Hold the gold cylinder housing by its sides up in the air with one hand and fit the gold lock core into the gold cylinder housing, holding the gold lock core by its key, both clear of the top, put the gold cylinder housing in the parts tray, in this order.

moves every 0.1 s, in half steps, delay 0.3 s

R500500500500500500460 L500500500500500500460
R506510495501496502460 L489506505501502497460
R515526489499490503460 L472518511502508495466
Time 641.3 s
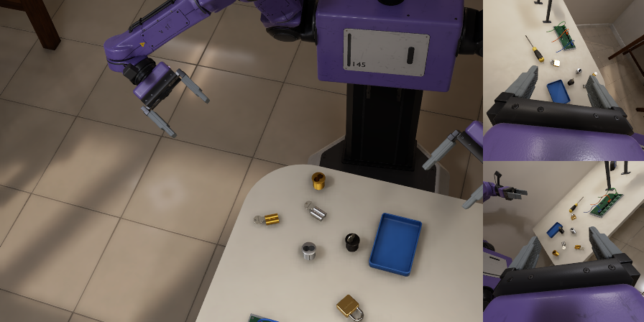C555 R441804485568531434427534441094e478753539 L568799430432561460438481576094e656761519

R527548478499482507486 L448536522502514490500
R537568470498474510500 L429552531503520488500
R546584461498468514500 L416566546504524485500
R550592457498464514500e491538447 L413572559504526485500
R552592456499460516500e492542446 L416578570503526488500
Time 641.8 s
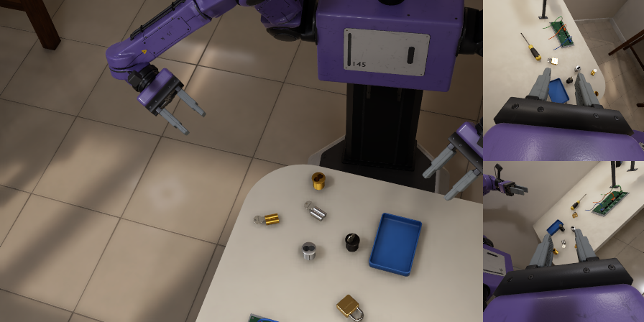C555 R444808483571532438430532436044e478754536 L563802432432563464442483579048e654760517

R550588457499460516500e496546444 L422578579502524490500
R547582458497460517500e504552438 L430580586502522495500
R545580459497460517500e511554438 L436580590501520497500e469494486
R542576463497460517500e512556441 L444582593498520501500
R539574466499460516500e517558446 L449582594497518504500
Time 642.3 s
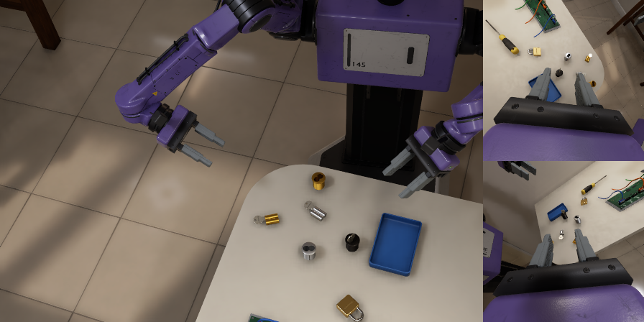C555 R455829473582541461449523417044e477765523 L543819447433571478456486589048e643758511

R538570469499460516500e518558449 L454584595494516507500
R537570470499460516500e520560453 L458586595492512511500
R536568472497458517500e522558457 L461588591489510514500
R532568478497460517500e525558459 L462590589488508517500
R532568483497460517500e526558461 L461594582485506520500
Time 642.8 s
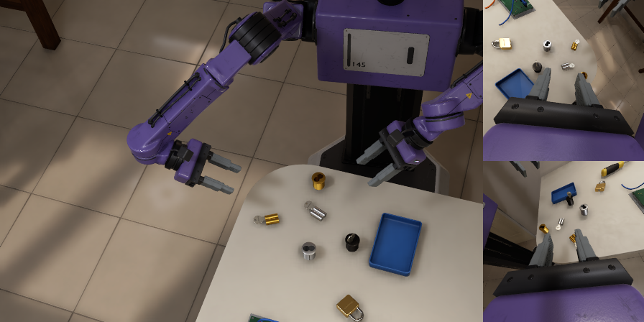C555 R462843467585549483471518406044e479774513 L533835464430569484467487593048e639758508

R531570486499460516500e530558466 L461598573482502524500
R531570490499460516500e528554471 L461596563481500525500
R528566494498464514500e525546477 L462592551480498527500
R523558498497470512500e521536484 L468578539482498524500
R518544500498476510500e518530487 L473564528485496520500
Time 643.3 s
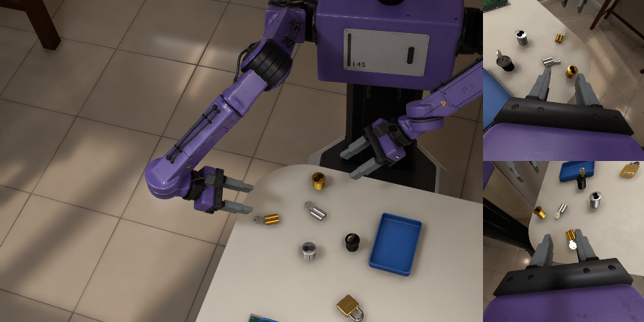C555 R469857463581559507498515401044e484786505 L525854481421558481472493596048e629762498

R512530501499484507500 L483542517489498514500
L491522509493498510500
L496508502
hold
hold
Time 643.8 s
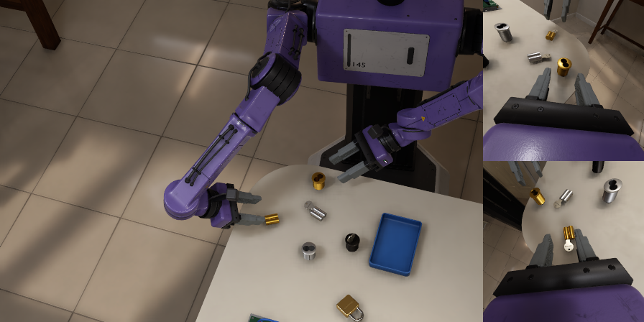C555 R473868462573565522516514402044e489795501 L519869488414543474471500596048e612777484

R500502500500500500485 L497500499500500500494
R501510502 L487506495
R503522501 L472512491
R503530501 L464518488
R500534500 L461518487
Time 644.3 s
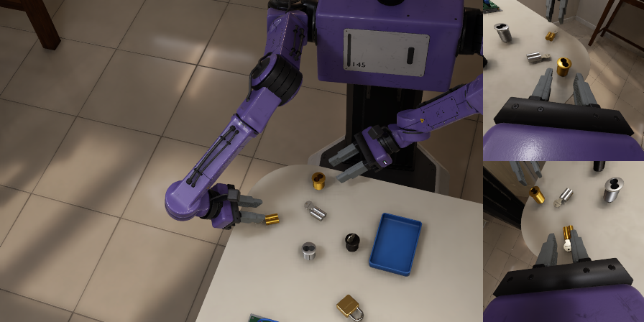C555 R473868462573565522516514402029e489795501 L519869488413542473471500596042e611778483

R500530500 L465516487
R501528502 L470514492
R500522500 L475512494499500498500
R500518500 L480510496
L488506497
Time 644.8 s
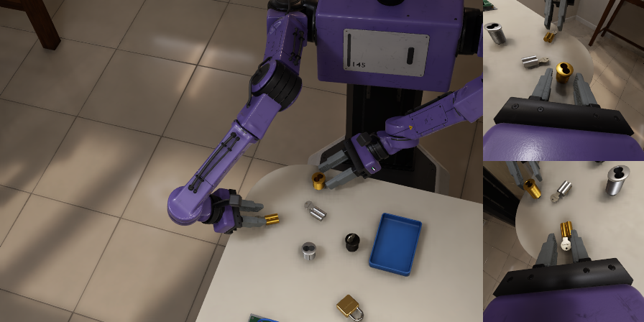C555 R474874462573565522516514402029e488798500 L512872486413542473471500596042e606781482

hold
R500504500500500500500
hold
hold
R500504500500500500497
hold
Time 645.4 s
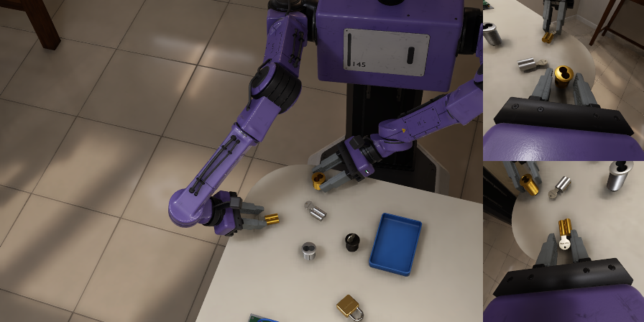C555 R474876462573565521517514402029e488800500 L509874485414543473471501596042e602783481

R501502502500500500497
hold
R501502502501500502497
hold
hold
hold
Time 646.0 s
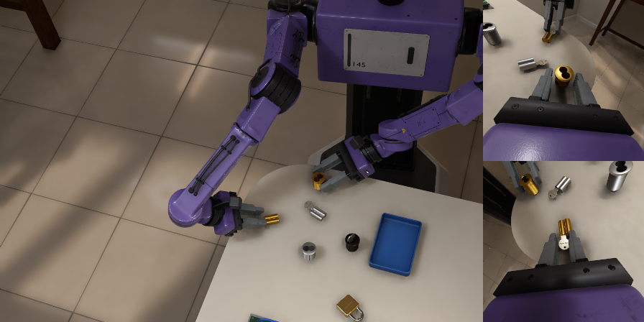C555 R474876462573565521516513402023e488800500 L508874485414543473471500596042e602783481

R501498502502500499500
R504484500501504497500e505490502
R507464501498510496500e511472506
R513450500497514493500e513460509 L500500500
R520446504493516490500
R524454504491514491500
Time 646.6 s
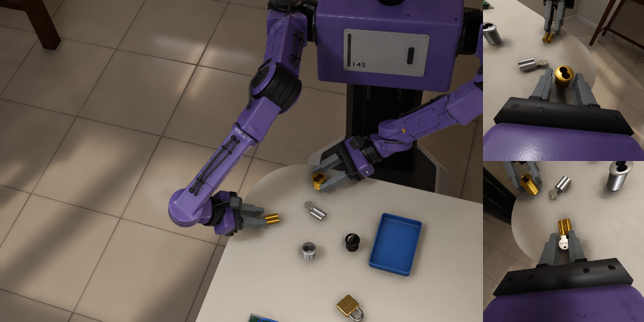C555 R474876462573565521516514402021e488800500 L508874485414543473471500596042e602783481

R527462505489512494500e517448518
R529474504486508504500e534450520
R529484506484506514500e548452522
R524496504487510519500e553462519
R517504503491516518500e543468517
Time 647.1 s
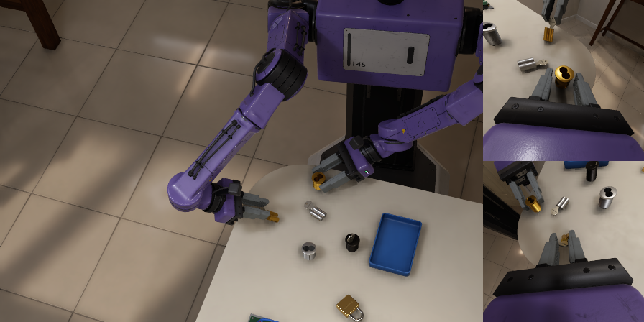C555 R477867463578562510506508401021e492791502 L508874485414543473471500596042e602783481

R507510501497520512500e524476513
R500512500499520507500e509482509
hold
hold
hold
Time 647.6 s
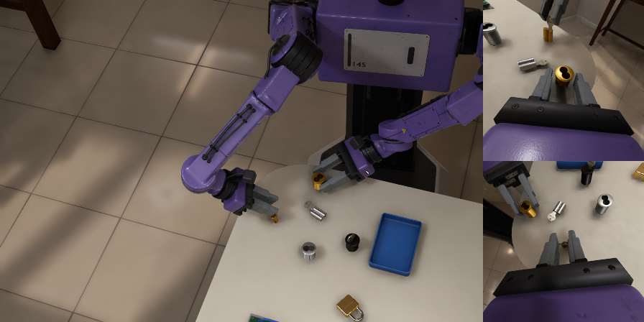C555 R482866463572570498497500400021e500783506 L509874485414543473471500596042e602783481

hold
R502504499502502499493 L500500500500500500493
L500500500
hold
R502504499500500500500 L500500500500500500493
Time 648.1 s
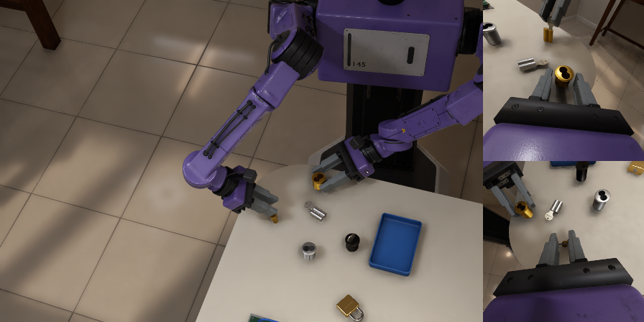C555 R482866463570571494491499400022e501781507 L508874485414543473471501596042e602783481

hold
hold
Re486492504
Re460474514 L499500498500500500493
Re435458526 L499500498500500500504
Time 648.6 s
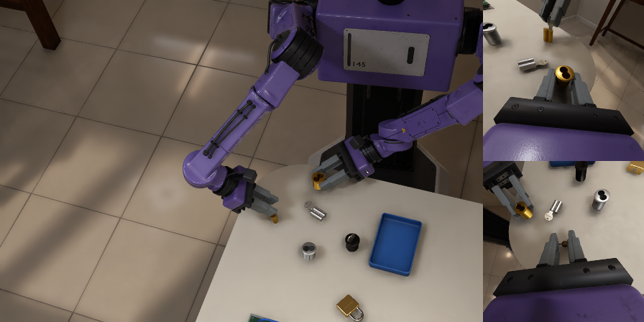C555 R482866463570571493490500400021e501781507 L508874485414542473470501596033e602783481

Re415452535
Re404454541
Re398462546
Re392472548
Re390484552
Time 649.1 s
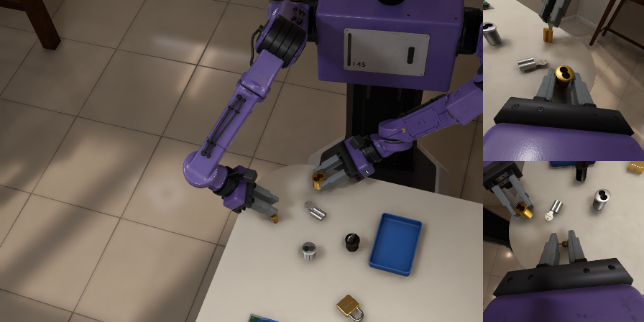C555 R482866464570571493490500400021e492775510 L508874485414542473471501596033e602783481

R501500497e390494554
Re390506554
Re393518555
Re395530554
R500500500499500498500e399540554
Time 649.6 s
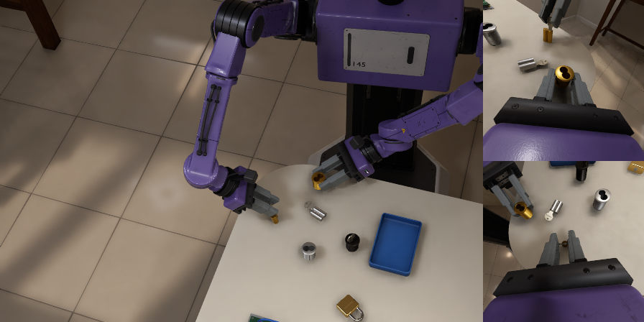C555 R482867463570571493491500400021e471769521 L508874485414542473471501596033e602783481

Re405550551
Re411558551
Re418566547
Re426570546
Re434576542
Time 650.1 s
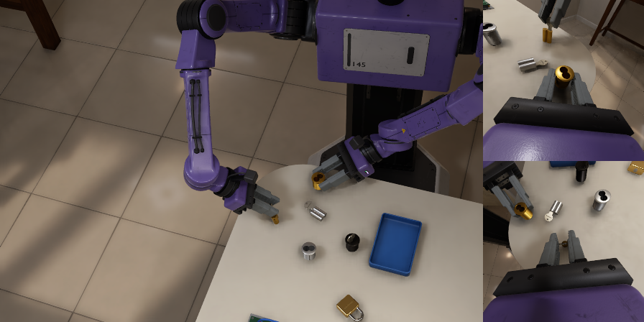C555 R482867463571570493491500400021e446777534 L508874485414543473471501596033e602783481

Re441582539
R497488499e456564534 L500492500
R499470498498504501500e474532530 L501476497500498500500
R506440495497512504500e488494532 L499454487500492500500
R516414492497520508500e498466538 L496436473498482501500
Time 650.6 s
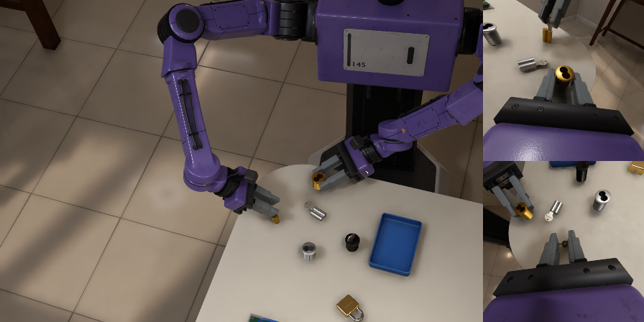C555 R482867463571570493491500400021e435789541 L508874485414543473471501596033e602783481

R528392489498528510500 L490428450496472502500
R537384485496532511500e512444541 L483430426495466503500
R548382480496536511500e522436534 L474440406495464503500
R559386475494538511500e534426526 L470452393495462503500
R566404471495540513500e548416513 L467466392495464503500
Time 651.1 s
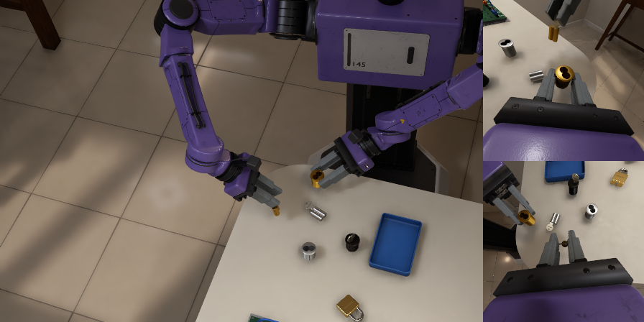C555 R485852462566573484479498402021e432789548 L507864479417542464461501592033e603775486

R565434469495540513500e559416503 L467476401495466503500
R556466469494536511500e561428493 L470484417495472503500
R543492473495528509500e552446489 L475492437496478502500
R526504481496520506500e537466489 L482496458496484502500
Re519482493 L490498478
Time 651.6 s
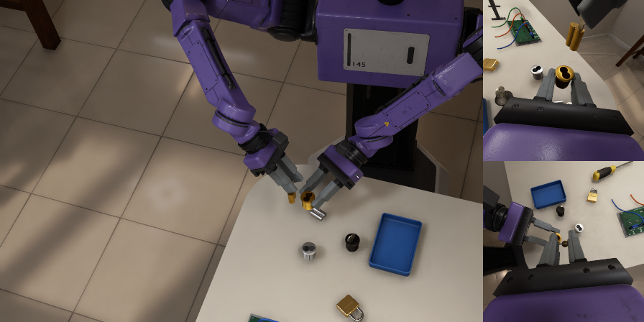C555 R498832455550578463451491413021e442770553 L500855457429539441437504578033e595771492

hold
hold
hold
hold
R500512500501500497500
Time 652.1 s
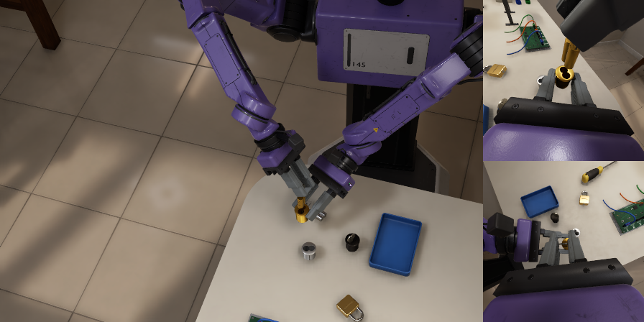C555 R501832453545579458444488418021e447766551 L498854451433537436432504573033e591772493

R499522498502500495500
R497528499
R497524499502498495500
hold
R500506500
hold
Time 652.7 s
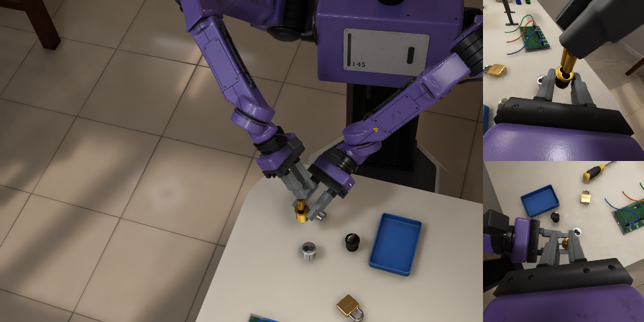C555 R501836453546578459444490418021e445768550 L498855451433537436432504573033e591772493

hold
R501504502
R501506502
R501510502
R500510500
R500512500
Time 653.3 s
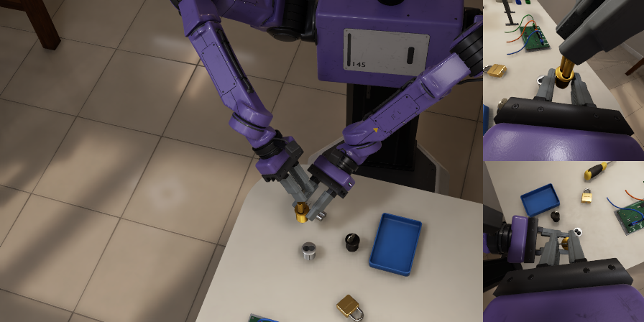C555 R501837453548578460444491417021e445769549 L498855451433537436432504573033e591772493

R500514500
R502520499
R501526497
R501530497
R499530498
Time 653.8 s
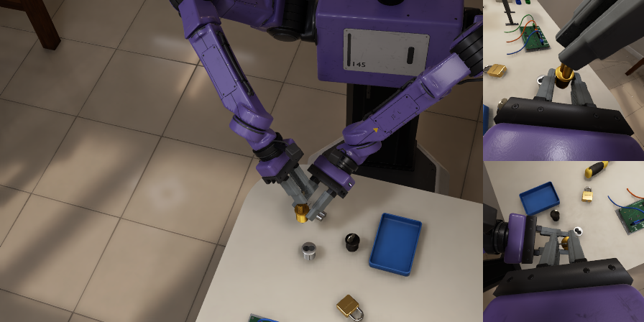C555 R501840453548578460445491417021e445769548 L498855451433537436432504573033e591772493

R499528498499500503500
R500524500
R500516500
R500508500500500500500
R500502500
